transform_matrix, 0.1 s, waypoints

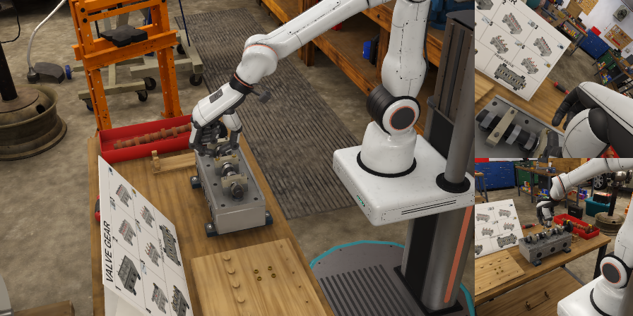R 561 -7 167, -1 -1 -100, 100 -8 -1, 2, tips 24 50 154, 26 84 157, 9 62 105, -14 57 94, -30 56 84. Base. Camera 758 1172 958, -17 -81 -56, -97 24 -5
matrix: 0.079 0.997 -0.015 0.561 0.997 -0.079 -0.013 -0.007 -0.014 -0.014 -1.000 0.167; gripper: 0.002; thumb: 0.024 0.050 0.154; index: 0.026 0.084 0.157; middle: 0.009 0.062 0.105; ring: -0.014 0.057 0.094; little: -0.030 0.056 0.084
base: 0.000 0.000 0.000

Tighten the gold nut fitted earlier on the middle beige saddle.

matrix: 0.078 0.997 -0.008 0.562 0.997 -0.078 -0.005 -0.006 -0.006 -0.008 -1.000 0.151; thumb: 0.024 0.050 0.155
